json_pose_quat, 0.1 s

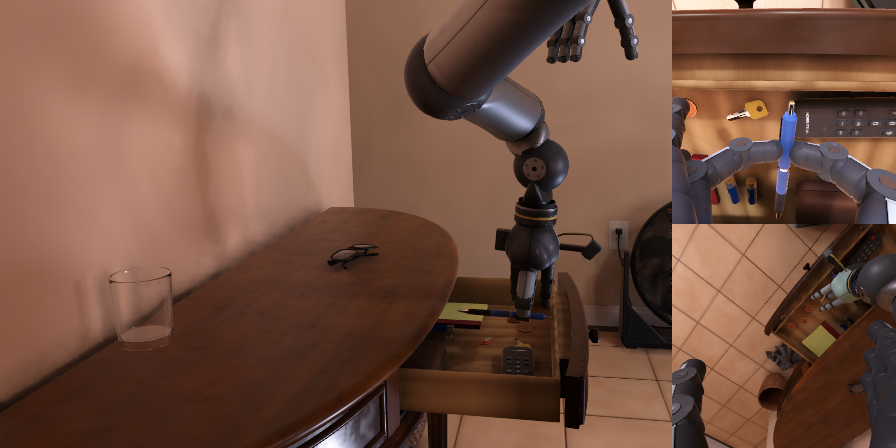R 544 -199 1075, 0 0 -100, 0 100 0, 126, tips 0 -75 145, 23 74 147, 0 74 147, -23 74 147. L 528 -33 683, 11 3 -99, -64 76 -5, 4, tips 0 13 129, 23 -80 144, 0 -9 130, -23 -86 142. Camera -256 715 1043, 86 -47 -19, -49 -87 -5
{"right": {"position": [0.544, -0.199, 1.075], "rotation": [0.001, 0.000, -1.000, 0.000], "gripper": 0.126, "thumb": [0.000, -0.075, 0.145], "index": [0.023, 0.074, 0.147], "middle": [0.000, 0.074, 0.147], "ring": [-0.023, 0.074, 0.147]}, "left": {"position": [0.528, -0.033, 0.683], "rotation": [0.054, -0.343, 0.938, -0.005], "gripper": 0.004, "thumb": [0.000, 0.013, 0.129], "index": [0.023, -0.080, 0.144], "middle": [0.000, -0.009, 0.130], "ring": [-0.023, -0.086, 0.142]}}

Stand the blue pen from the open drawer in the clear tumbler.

{"right": {"rotation": [0.001, 0.000, -1.000, 0.001]}, "left": {"position": [0.528, -0.034, 0.686], "rotation": [0.054, -0.343, 0.938, -0.006], "gripper": 0.000, "thumb": [0.000, 0.010, 0.127], "index": [0.023, -0.080, 0.145], "middle": [0.000, -0.003, 0.128], "ring": [-0.023, -0.089, 0.140]}}
